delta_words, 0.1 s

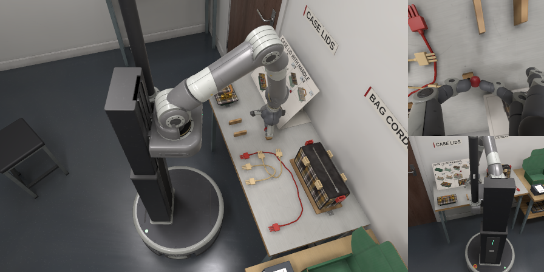R 315 1290 881, 0 100 0, 0 0 100, 16, tips 0 -22 158, 30 111 168, 0 17 160, -30 110 168. Base. Camera 2164, -1 84 54, 100 1 0

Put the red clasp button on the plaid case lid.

R left 33 up 13 away 36 tipnear 1 cw 10 close 15t500502499i500500500m500498499r500500500 B500500500
